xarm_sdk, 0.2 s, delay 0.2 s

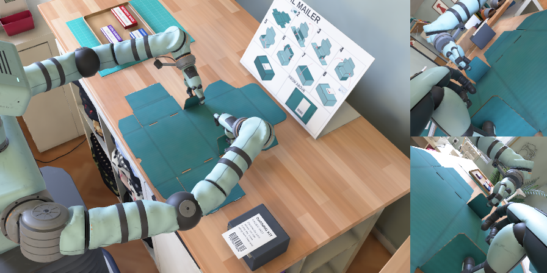R 635 -72 54, 0 29 -96, -1 96 29, 31, tips 13 9 91, 13 68 91, 5 37 63. L 635 78 54, 0 -29 -96, 0 96 -29, 31, tips 13 -9 91, 13 -68 91, 5 -37 62. Base. Camera 145 -790 1108, 32 54 -78, 86 -51 0
right.set_servo_cartesian([635.4, -72.2, 54.1, 163.2, 0.1, -179.7])
right.set_gripper_position(323)
right.move_thumb(12.8, 9.0, 90.9)
right.move_index(12.9, 67.7, 91.3)
right.move_middle(5.1, 36.8, 62.8)
left.set_servo_cartesian([635.0, 78.0, 53.9, -163.0, 0.2, -179.7])
left.set_gripper_position(326)
left.move_thumb(12.9, -8.7, 90.9)
left.move_index(13.1, -67.9, 91.3)
left.move_middle(4.7, -36.7, 62.1)
base.move(0.0, 0.0, 0.0)

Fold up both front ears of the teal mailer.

right.set_servo_cartesian([608.7, -125.2, 96.1, 169.6, 0.2, -179.6])
right.set_gripper_position(305)
right.move_thumb(12.8, 10.3, 90.9)
right.move_index(13.2, 68.3, 91.9)
right.move_middle(5.8, 36.7, 62.3)
left.set_servo_cartesian([607.2, 130.5, 95.4, -169.6, 0.0, -179.7])
left.set_gripper_position(305)
left.move_thumb(12.9, -10.9, 90.9)
left.move_index(12.6, -67.6, 90.9)
left.move_middle(4.7, -36.7, 62.0)
